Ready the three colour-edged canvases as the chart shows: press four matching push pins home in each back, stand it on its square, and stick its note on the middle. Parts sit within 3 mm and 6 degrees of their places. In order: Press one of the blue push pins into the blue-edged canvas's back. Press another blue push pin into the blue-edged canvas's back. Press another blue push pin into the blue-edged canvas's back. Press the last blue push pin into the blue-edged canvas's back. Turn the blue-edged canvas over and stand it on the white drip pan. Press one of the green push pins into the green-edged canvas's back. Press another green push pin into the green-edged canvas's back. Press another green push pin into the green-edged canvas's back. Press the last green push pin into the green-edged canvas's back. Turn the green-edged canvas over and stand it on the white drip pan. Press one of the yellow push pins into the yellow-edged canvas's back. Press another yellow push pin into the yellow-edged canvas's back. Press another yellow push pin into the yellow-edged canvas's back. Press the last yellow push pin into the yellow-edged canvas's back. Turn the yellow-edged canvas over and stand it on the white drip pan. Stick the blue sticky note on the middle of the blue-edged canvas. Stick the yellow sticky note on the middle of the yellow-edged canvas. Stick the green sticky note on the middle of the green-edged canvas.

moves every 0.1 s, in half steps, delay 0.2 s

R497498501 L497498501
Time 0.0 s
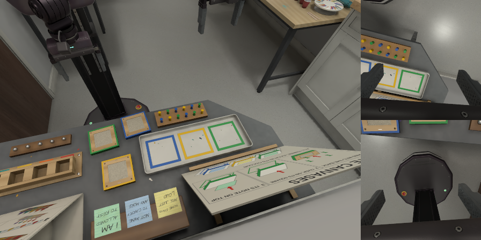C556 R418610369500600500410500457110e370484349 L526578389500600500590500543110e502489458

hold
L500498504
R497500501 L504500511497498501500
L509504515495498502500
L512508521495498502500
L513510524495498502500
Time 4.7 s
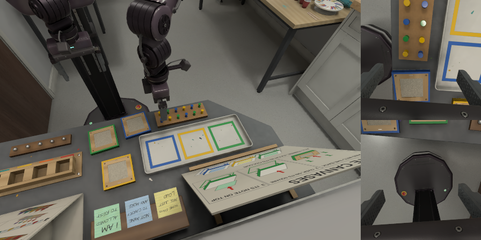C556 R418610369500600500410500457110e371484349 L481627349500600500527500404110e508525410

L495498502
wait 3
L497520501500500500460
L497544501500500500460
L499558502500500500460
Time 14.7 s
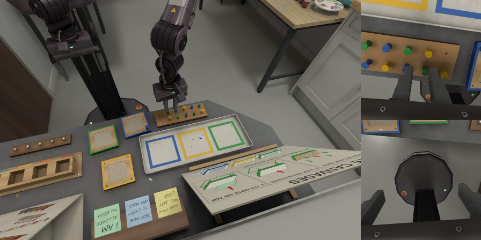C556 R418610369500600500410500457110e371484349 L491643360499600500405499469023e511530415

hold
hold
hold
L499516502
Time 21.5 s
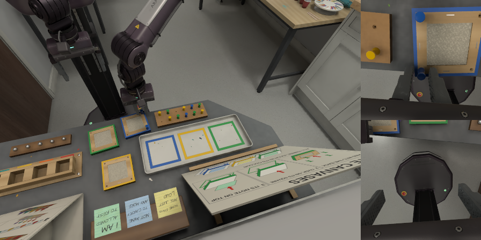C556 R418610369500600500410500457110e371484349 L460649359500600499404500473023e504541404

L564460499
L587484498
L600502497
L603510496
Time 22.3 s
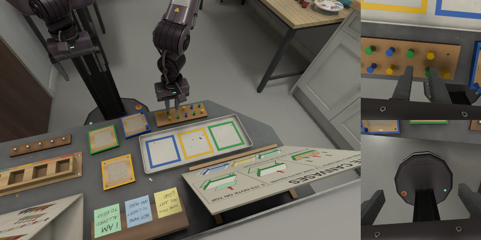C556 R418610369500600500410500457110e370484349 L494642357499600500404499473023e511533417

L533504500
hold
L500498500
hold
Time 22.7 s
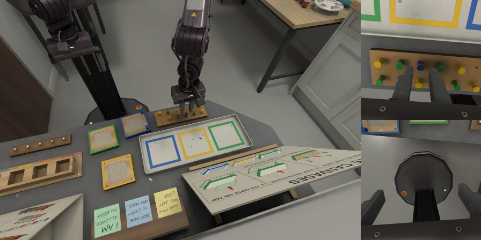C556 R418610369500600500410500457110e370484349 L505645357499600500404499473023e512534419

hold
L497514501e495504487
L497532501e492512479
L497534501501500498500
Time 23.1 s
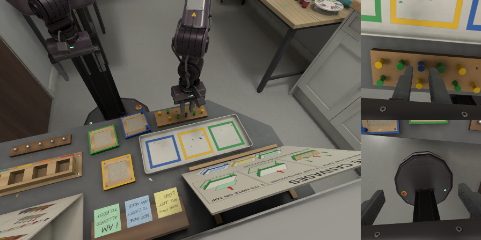C556 R417610369500600500410500457110e370484349 L505645357500600499404500473023e512534419

L497526501
L497512501
hold
L497498501
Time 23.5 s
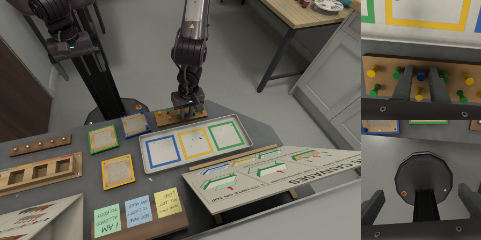C556 R418610369500600500410500457110e370484349 L505652357500600500404500473023e511537416

L497498501500500500477
hold
hold
hold
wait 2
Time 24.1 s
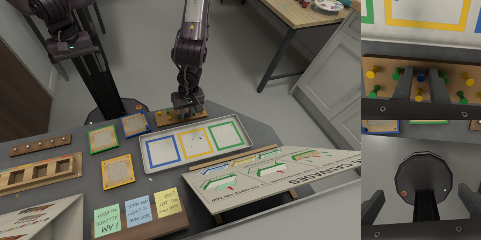C556 R418610369500600500410500457110e370484349 L505652356500600500404500473017e511537416

hold
hold
L497488501
L497472501
L497462501
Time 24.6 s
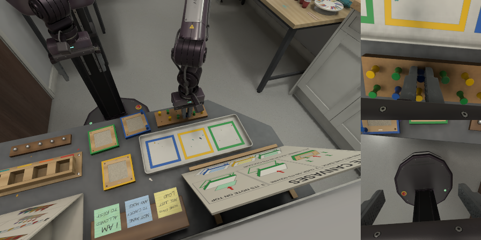C556 R418610369500600500410500457110e370484349 L505652356500600500404500473010e511537416

L497462501
L498474504
L497488501
hold
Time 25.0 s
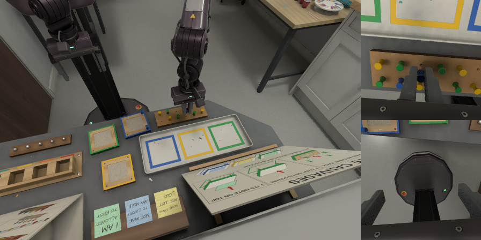C556 R418610369500600500410500457110e370484349 L505645356500600500404500473010e512534418

hold
L497498501
L488488497
L471472491
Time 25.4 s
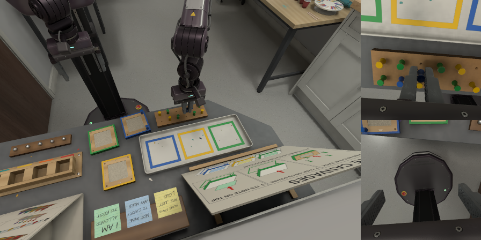C556 R418610369500600500410500457110e370484349 L505644356500600500404500473010e512533418

L447462480
L427464471
L413474465
L407484462
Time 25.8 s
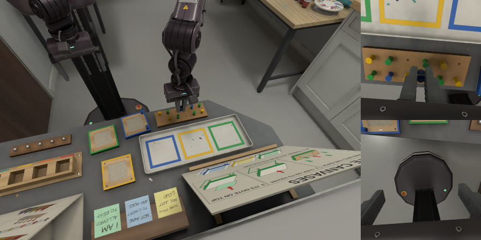C556 R418610369500600500410500457110e370484349 L497638353500600500404500473010e511531417

L407492462e468500439
L407500462
L407506464
L407512464
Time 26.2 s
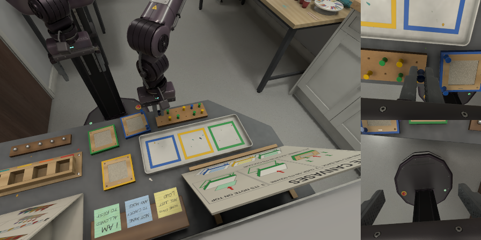C556 R417610369500600500410500457110e371484349 L477635345500600500404500473010e505531406

L413520465
L420530468
L435532475
L456530485
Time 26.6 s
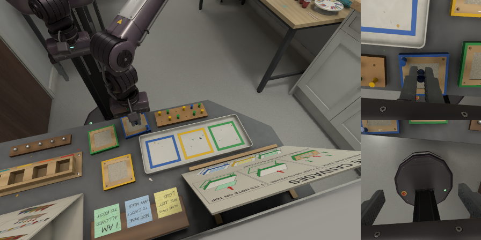C556 R417610369500600500410500457110e371484349 L457640337500600500404500473010e495535393

L477522492
L492508499
L497500501
hold
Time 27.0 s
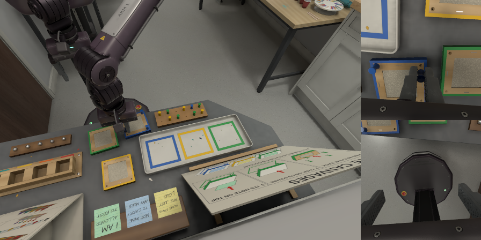C556 R417610369500600500410500457110e371484349 L449645334500600500404500473010e487540387

hold
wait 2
L501498503
hold
hold
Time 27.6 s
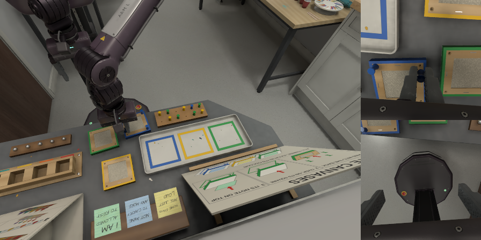C556 R417610369500600500410500457110e371484349 L449646334500600500404500473010e487540386

hold
L498516504
L498532504
L499530502
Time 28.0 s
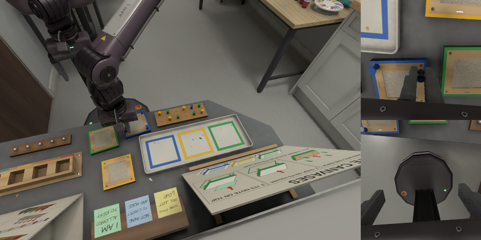C556 R417610369500600500410500457110e371484349 L449646334500600500404500473010e487540387

L500520500
L499518502
L499520502
L499518502
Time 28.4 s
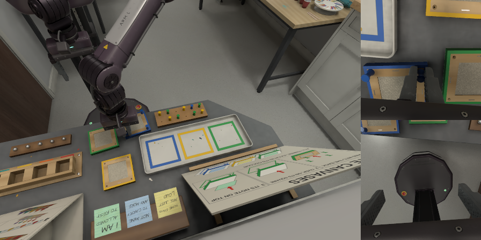C556 R417610369500600500410500457110e371484349 L449651334500600500404500473010e485543386

hold
L499506502
L499500502
L499498502
hold
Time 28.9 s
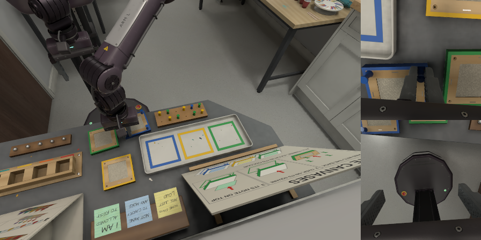C556 R417610369500600500410500457110e371484349 L449652334500600500404500473010e485544386

hold
L498498504500500500513
hold
hold
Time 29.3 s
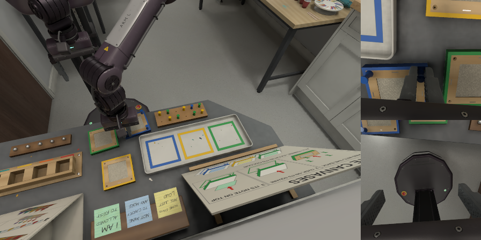C556 R417610369500600500410500457110e371484349 L449652334500600500404500473010e485544386

hold
hold
hold
hold
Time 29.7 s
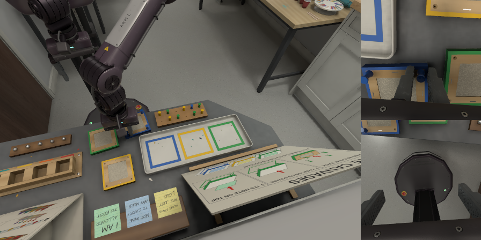C556 R417610369500600500410500457110e371484349 L449652334500600500404500473023e485544386

hold
L500484500e498488495
L499460502e505472498
L509442509
L530438520
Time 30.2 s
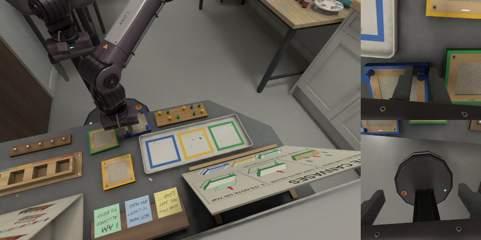C556 R417610369500600500410500457110e371484349 L449649334500600500404500473023e485543386

L557450535
L579472545
L590490552
L593502556
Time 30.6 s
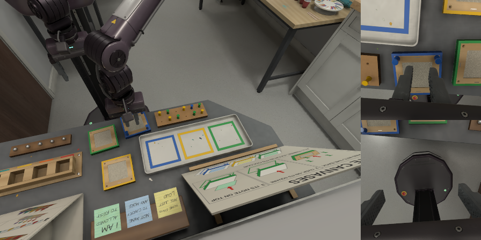C556 R417610369500600500410500457110e370484349 L459638339500600500404500473023e494535392

L592508553
L589510551
L590512554e532496561
L588514553e527492556
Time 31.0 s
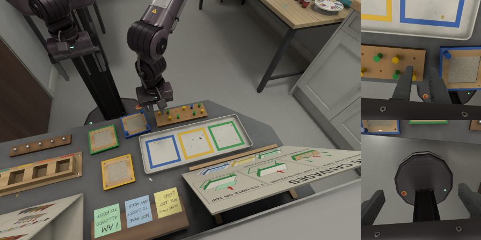C556 R418610369500600500410500457110e370484349 L480639350500600500404500473023e506533407

L587516551
L586516548
L573514542
L551510532
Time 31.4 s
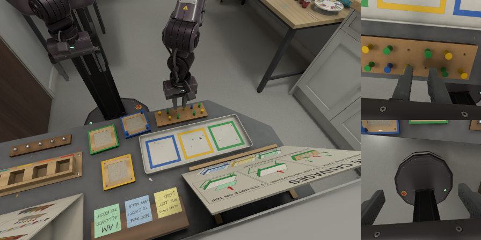C556 R418610369500600500410500457110e370484349 L500642361500600500404500473023e513532421

L530504520
hold
L499498502
hold
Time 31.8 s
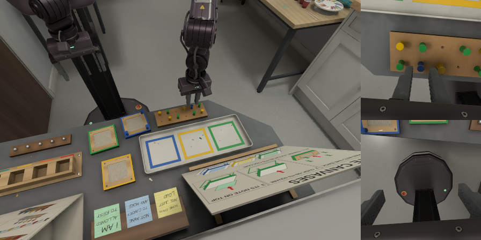C556 R418610369500600500410500457110e370484349 L511645367500600500404500473023e515533428

hold
L497516501498498499500
L497532501
L497532501
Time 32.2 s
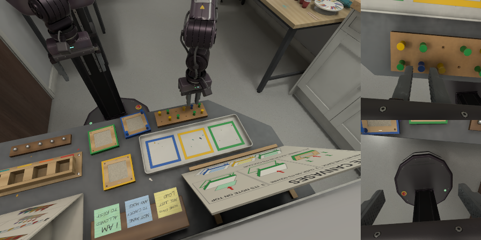C556 R417610369500600500410500457110e370484349 L511645367500600500404500473023e515533428

L497524501
L497512501
L497502501
hold
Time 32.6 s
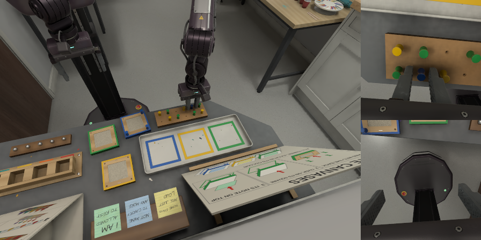C556 R418610369500600500410500457110e370484349 L511652367500600500404500472023e515536426

L497498501500500500477
hold
hold
hold
hold
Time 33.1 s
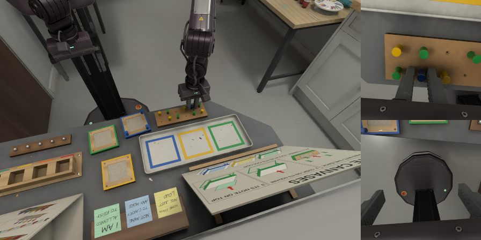C556 R418610369500600500410500457110e370484349 L511652367500600500404500472012e515536426

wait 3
L497494501
L497480501
L497466501
L497462501
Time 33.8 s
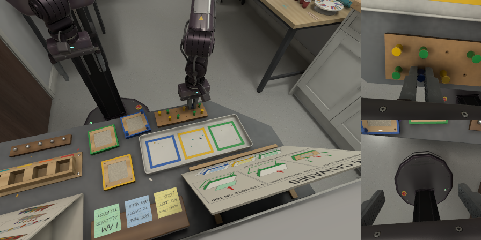C556 R418610369500600500410500457110e370484349 L511651367500600500404500472010e515536426

L497468501
L499480502
hold
L497498501
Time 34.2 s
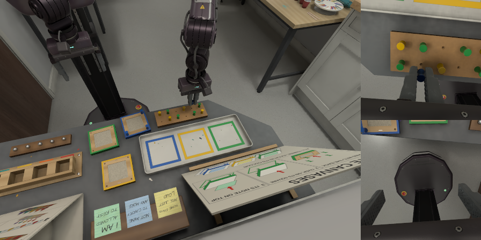C556 R417610369500600500410500457110e370484349 L511644367500600499404500472010e515533429

hold
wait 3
L496498500
hold
hold
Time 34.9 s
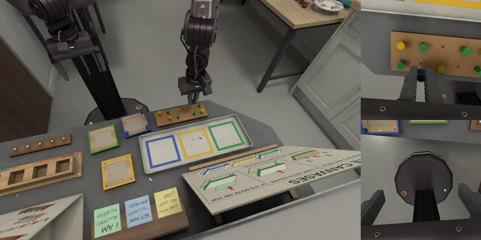C556 R418610369500600500410500457110e370484349 L511644367500600500404500472010e515533429

hold
R479514497 L479482497
R462526496 L457466493e496482489
R459528494 L432464485
R465522495 L414468481
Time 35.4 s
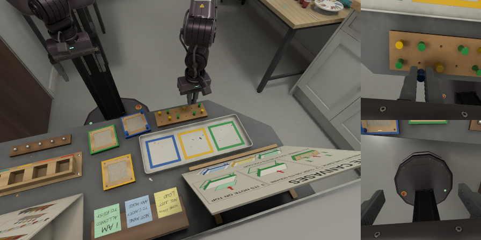C556 R416611369500600500410500457110e370484348 L509643367500600500404500472010e515532429

R479512497 L406478479
L404486480
L404492480
L404496480
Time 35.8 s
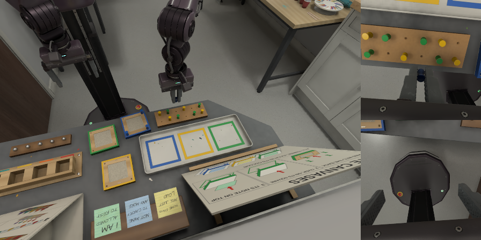C556 R409616368500600500410500457110e369487346 L492636363500600500404500472010e514530423

L402502479e469504433
L403506478
L403512478
L406518479
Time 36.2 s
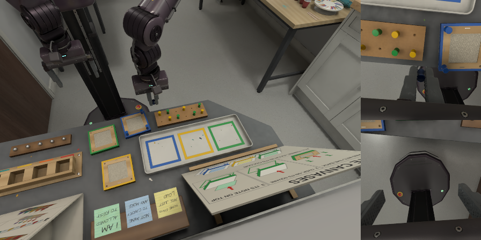C556 R410616368500600500410500457110e369487346 L471636359500600500404500472010e508531411

L414524481
L424530483
L443530490
L463524494
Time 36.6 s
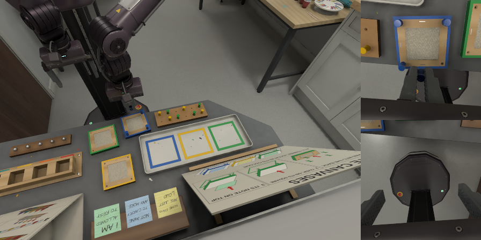C556 R409616367500600500410500457110e369486346 L450640354500600500404500472010e499536397

L483514499
hold
hold
hold
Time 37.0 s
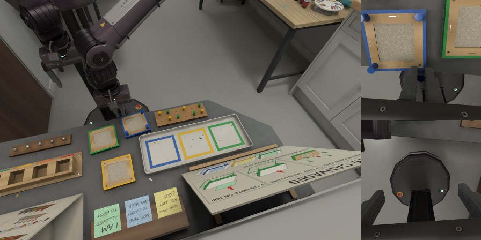C556 R409616367500600500410500457110e369486346 L442645352500600500404500472010e493540391

hold
hold
R497500503
L500500500
hold
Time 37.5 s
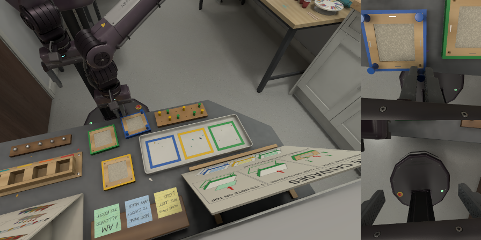C556 R409616367500600500410500457110e369486346 L442646352500600500404500472010e493540391

L499498502
L499498502
hold
L499506502
L498518504
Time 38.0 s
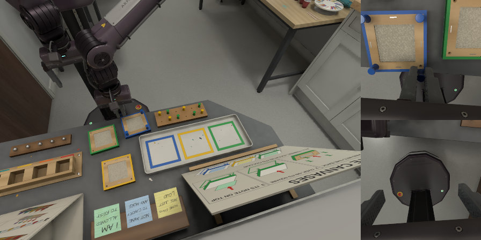C556 R409616368500600500410500457110e369487346 L442646352500600500404500472010e493540391

L498524504
R499498502 L498522504
L499516502
L499512502
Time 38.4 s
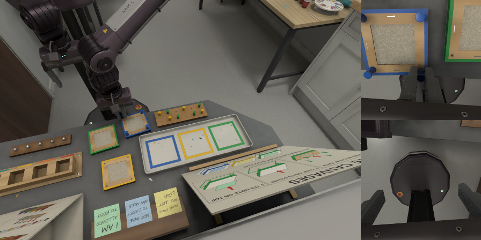C556 R409616368500600500410500457110e369487346 L442650352500600500404500472010e492542391

L499516502
L499518502
L499518502
hold
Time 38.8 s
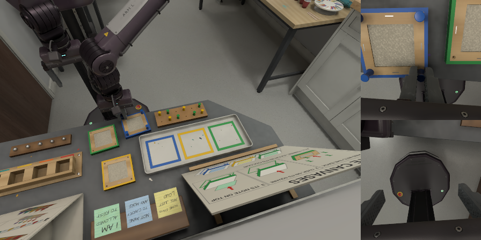C556 R409616368500600500410500457110e369486346 L442652352500600499404500472010e492544391

L499508502
L499502502
L499498502
hold
hold
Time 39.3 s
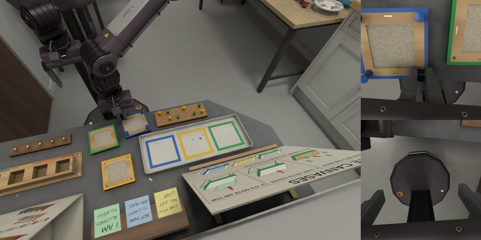C556 R409616368500600500410500457110e369487346 L442652352500600500404500472010e491544391

L499498502500500500513
hold
hold
hold
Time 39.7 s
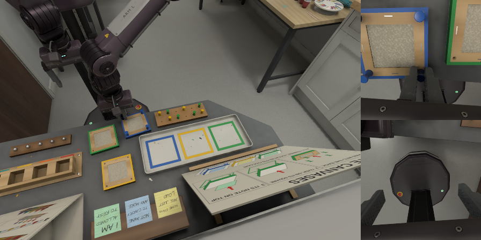C556 R409616368500600500410500457110e369486346 L442652352500600500404500472010e492544391

hold
hold
L497496501
L497476501
L499454502500500500540e506472501
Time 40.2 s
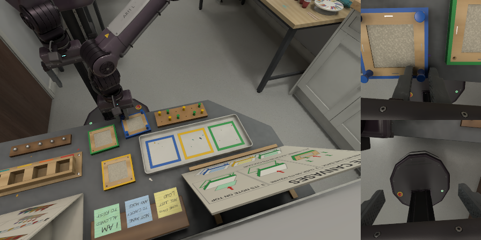C556 R409616368500600500410500457110e369486346 L442652352500600500404500472023e492544391

L501438503500498500540e506462501
L504430500500498500540
L514422493500496500540
L527428488500494500540
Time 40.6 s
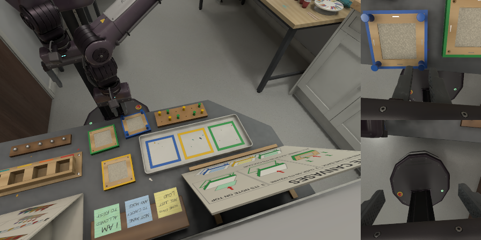C556 R409616368500600500410500457110e369487346 L442641352500600500404500471027e493538392

L543472482500492500540
L551524479501492498540
L541558483501492498533
L522570490500494500500
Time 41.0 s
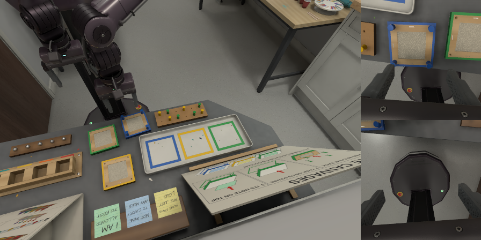C556 R409616368500600500410500457110e369486346 L450632349500600499406500466085e497531395

L511558496500496500500
L503538499500496500500
L500518500
hold
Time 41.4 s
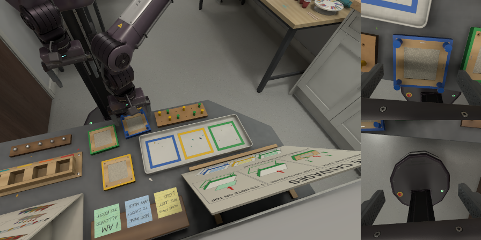C556 R409616368500600500410500457110e369486346 L455645346500600500407500463110e497538395

L499498502
hold
L497502501
L497518503
L497536507
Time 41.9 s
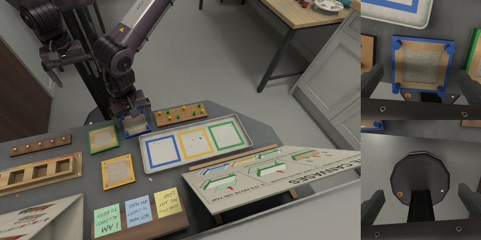C556 R409616368500600500410500457110e369486346 L455646346500600500408500462110e496540395

L498540505
L497532503
L497518501
hold
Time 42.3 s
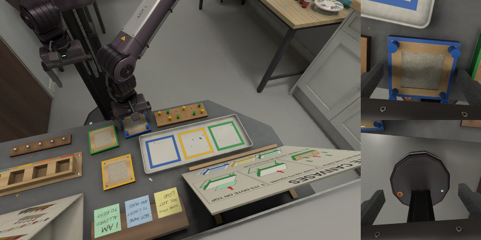C556 R409616368500600500410500457110e369486346 L455653347500600500408500462110e495544394

hold
L499498502498500499480
hold
L499498502500500500500
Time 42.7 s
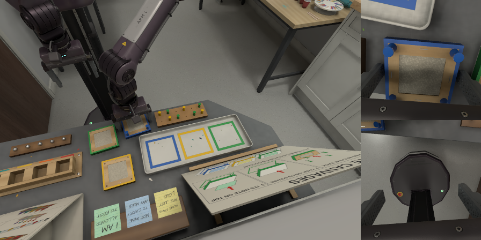C556 R409616368500600500410500457110e369486346 L455655347500600500408500462110e494545394

hold
hold
hold
hold
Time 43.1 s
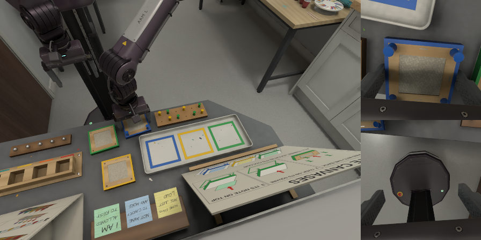C556 R409616368500600500410500457110e369486346 L455655347500600500408500462098e495545394

hold
L497494501e496490494
L497474501499500502500e504478500
L496452500498500505500e515478511
L490448498493500515500e529480529
L485454495488500525500
